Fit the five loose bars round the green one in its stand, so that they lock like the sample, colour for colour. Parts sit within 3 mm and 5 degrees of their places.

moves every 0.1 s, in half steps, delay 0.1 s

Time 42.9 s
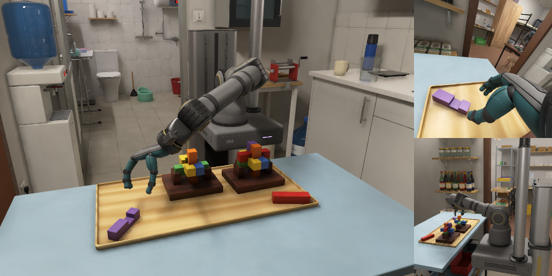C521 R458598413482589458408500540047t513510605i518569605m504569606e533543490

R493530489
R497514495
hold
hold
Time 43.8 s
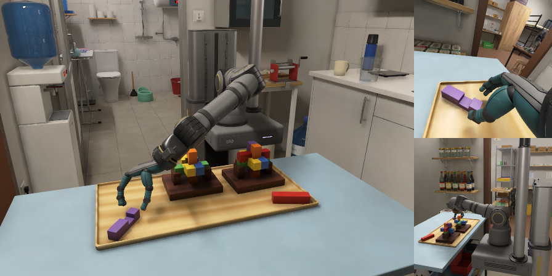C521 R456605409483587453406500533044t513512605i518567606m504568606e531547489

R499530496t500507499i500495499m500497499
R499524496t500502500i500499500m500499500
R499516497t500506499i500496499m500497499
Rt500498500i500501500m500499500
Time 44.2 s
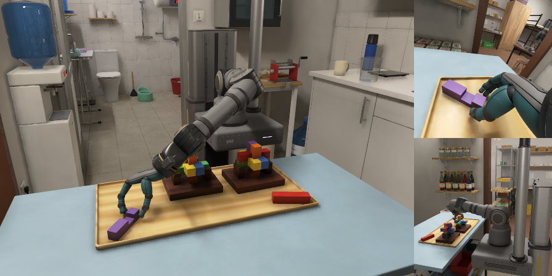C521 R456610408483587453406500533037t513516604i518565605m504565605e530551488

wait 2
Rt500502500i500498500m500498500
Rt500505500i500496500m500495500
hold
Rt500504500i500496500m500496500
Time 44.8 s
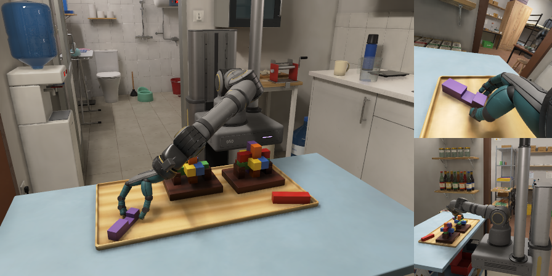C521 R456611408483587453406500533032t513517604i518562605m504562605e530551488

Rt500504500i500496500m500496500
Ri500496500m500496500
Rt500503500i500496500m500496500
Rt500504500i500496500m500496500
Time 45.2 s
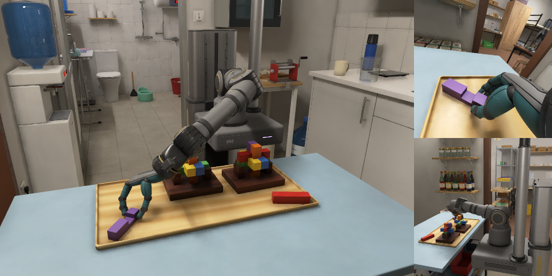C521 R456611408483587453406500533024t513521604i518558605m504558605e530551488

Ri500496500m500495500
Rt500499500i500496500m500501500
Rt500503499i500499500m500499500
Rt500509498i500497499m500498499
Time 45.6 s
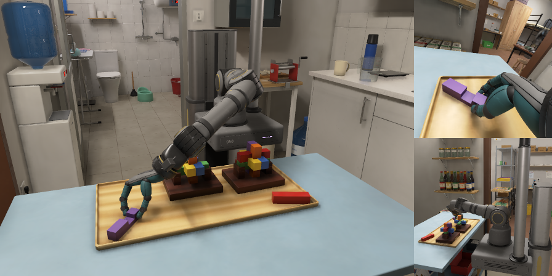C521 R456611408483587453406500533021t513521605i518555605m504555606e530551488

Rt501514496i499495498m500496498
Rt501513497i499494498
Ri499493498m500495498
hold
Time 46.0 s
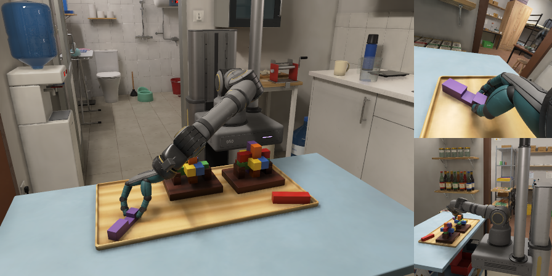C521 R456611408483587453406500533019t513523604i517555605m504555605e530551488

R500498500
R500486500501500498500
R501470503505498497500
R508448513515494494500
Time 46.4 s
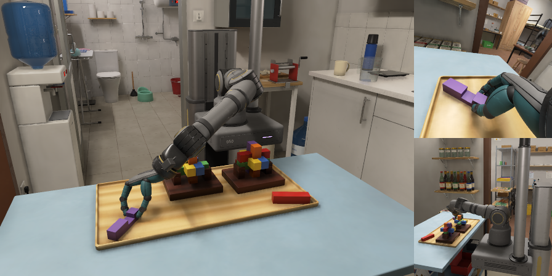C521 R456610408483587453406500533019t513523604i517555605m503555605e530551488

R517434526528488492500
R531418541544482487500
R539410555559474486500
R547404564570470485500
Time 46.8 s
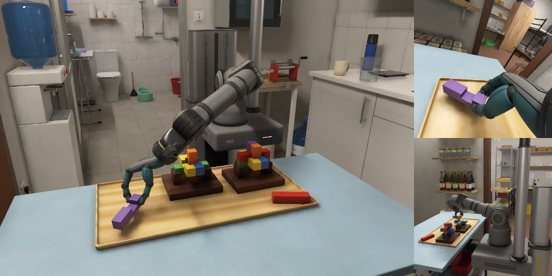C521 R459600413491594467404500527019t513523604i517555605m503555605e529540490

R551400569578466485500
R555398570581466489500
R556400573585466492500
R558400574585466498500
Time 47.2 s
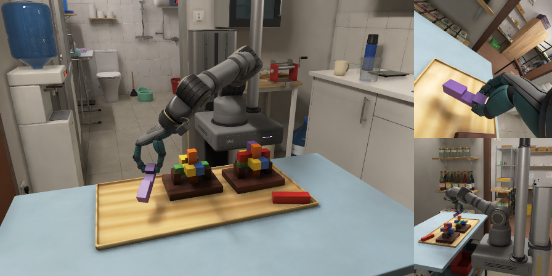C521 R468584425500600508400500508019t513523604i517555605m503555605e528533493

R558402574586466501500
R561402572584468506500
R561408572584468508500
R557426569576470512500
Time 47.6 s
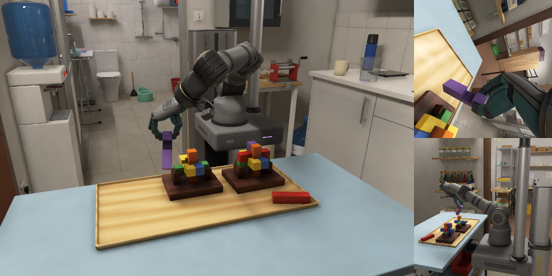C521 R476570437496588547400500491019t513523604i517555605m503555605e530532494

R553450563570472512500
R542488552555478512500e570500518
R531522540542482512500e561508513
R522552522531488508500e547524505
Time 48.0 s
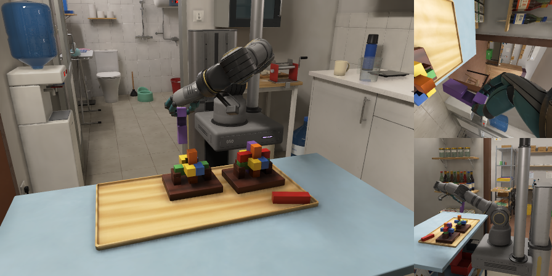C521 R484559448481563575403500475019t513523604i517555605m503555605e539529497

R518568510521492507500
R514564496
R510550489506498502500t500512497m500496499
R506528489
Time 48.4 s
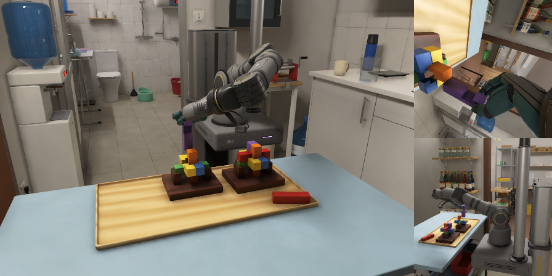C521 R487568451474551582405500470019t513523604i517555605m503555605e546534497

hold
hold
hold
hold
R499502497
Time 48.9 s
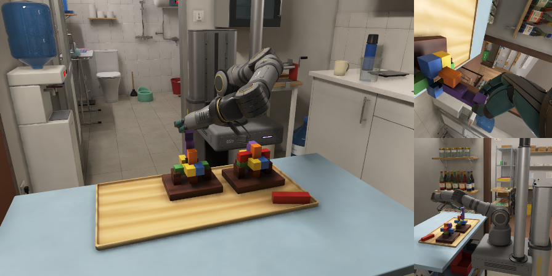C521 R488572450474550583405500469019t513524604i517555605m503555605e545536496

R501504496500498500500
R502508494
R502510492501498498500
R502512494
R499512496
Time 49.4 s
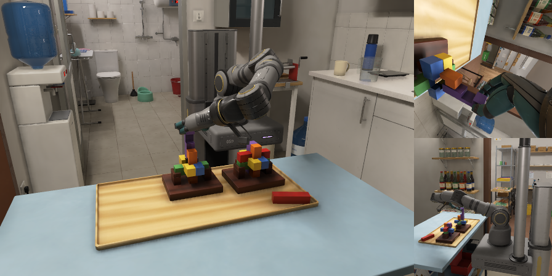C521 R488573449473550582405501468019t513524604i517555605m503555605e545537495

R498512499
R498512499
R500514500
R500514500
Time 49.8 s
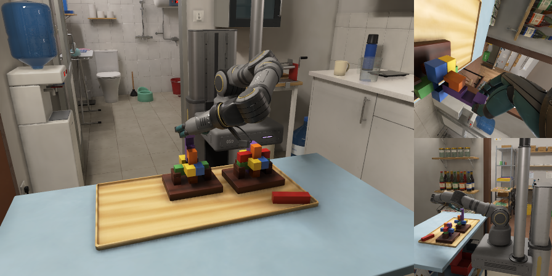C521 R488575449473550582405501468019t513524604i517555605m503555605e545538495

R500514500
R500514500
R500514500
R498514499
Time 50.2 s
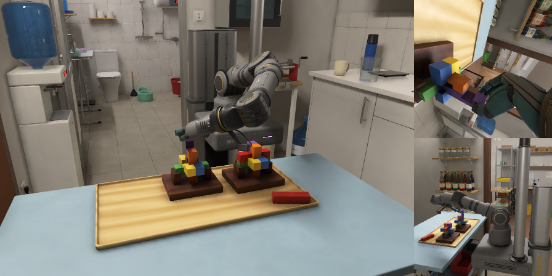C521 R488577449473550582405501468019t513524604i517555605m503555605e545539495

R498514499
R498514499
R500514500
R500514500
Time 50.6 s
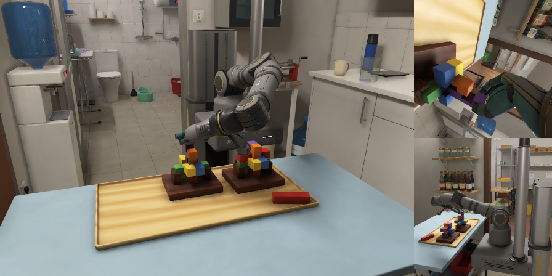C521 R488580449473550582405501468019t513524604i517555605m503555605e545540494

R500512500
R500512500
R499512502
R499514502
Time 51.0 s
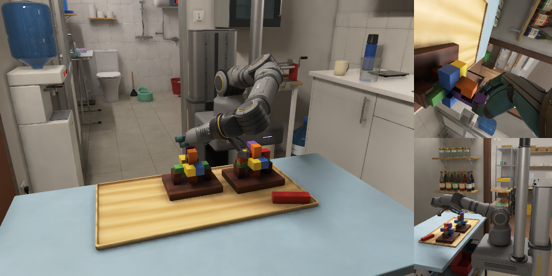C521 R488582449473550582405501468019t513524604i517555605m503555605e545541494

R500514500
R498514499
R498514499
R498514499
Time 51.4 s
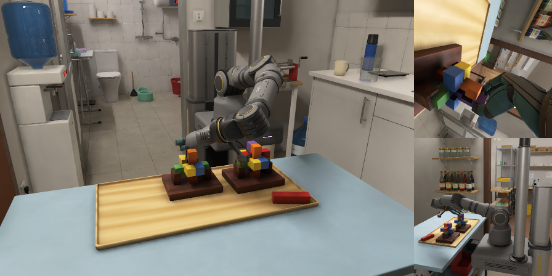C521 R488584449473550582405501468019t513524604i517555605m503555605e545542494

R500514500
R500512500t499511497i501492498
R500512500
R500512500
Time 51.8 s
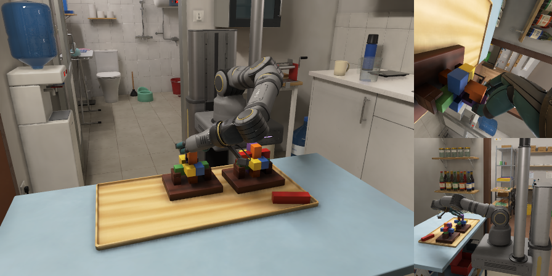C521 R488587449473550582405501469019t512524604i517555605m503555605e545543493

R500512500
hold
hold
hold
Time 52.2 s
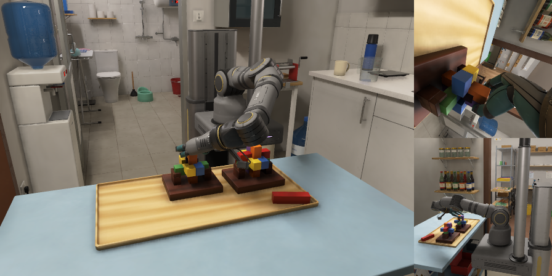C521 R488589449473550582405501468019t512524604i519555605m503555605e545544493

R500500500498500499500t501508498i499494499m500496499
Rt500503500i500498500m500499500
Rt500499500i500501500m500501500
R498500499502500501500t500499500i500501500
Rt500498500i500502500m500502500
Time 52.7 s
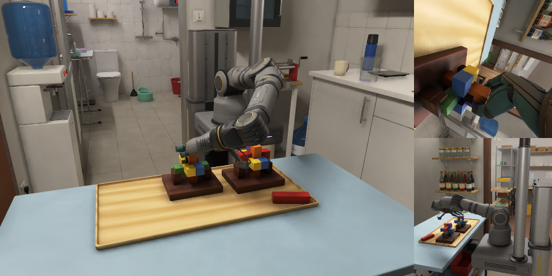C521 R488589449473551582405501468022t512522605i518556606m503556606e545543493

R498498499t500498500i500502500m500503500
R501490498t500495500i500505500m500505500
R502482494t501496500
R504470489
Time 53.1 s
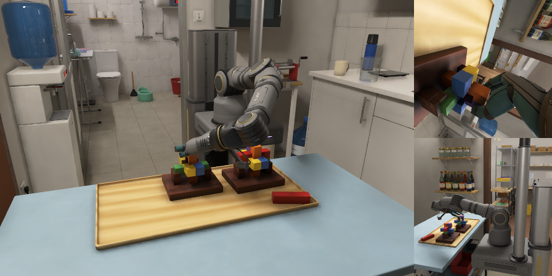C521 R488588448473550582405501468028t511519605i518560606m503560606e545544493

R504464487
R504464487
R501472490
R500482494i499500500
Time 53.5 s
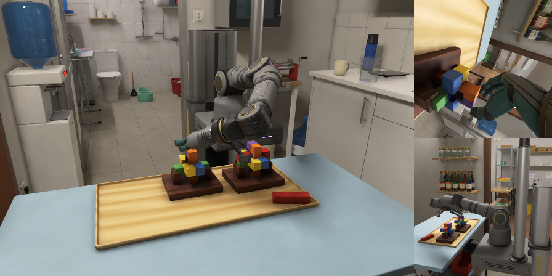C521 R489583446473550582405501468032t512517605i518562606m503562606e544543493

hold
hold
hold
hold
R507488498496496499500t500495500i500505500m500505500
